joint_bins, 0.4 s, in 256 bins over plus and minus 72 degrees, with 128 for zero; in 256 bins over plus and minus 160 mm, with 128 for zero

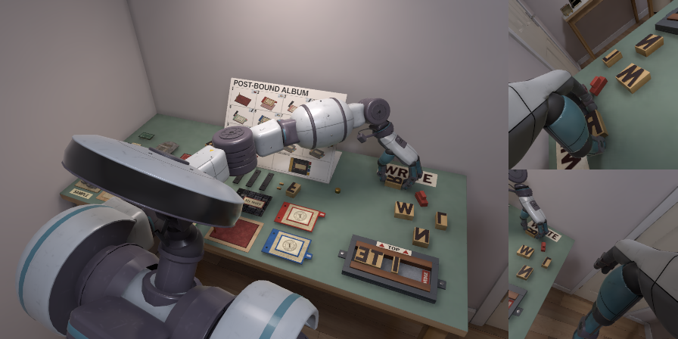R joints 80 87 -8 109 -93 90 -161, 605 -558 300, 0 0 -100, 100 0 0, 119, tips 21 -14 152, 30 130 154, 6 130 155. L joints 122 -2 -81 44 107 -67 -49, 894 -242 24, 0 0 -100, -2 100 0, 51, tips 22 -21 153, 30 -93 154, 6 -91 154. Torso joints 274. Camera -74 -317 817, 65 42 -64, 50 -86 -6

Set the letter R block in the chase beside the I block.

128 128 128 128 128 128 128 255 128 128 128 128 128 128 128 128 128 129 128 128 128 128 127 129 67 129 113 126 128 138 126 128 130 127 128
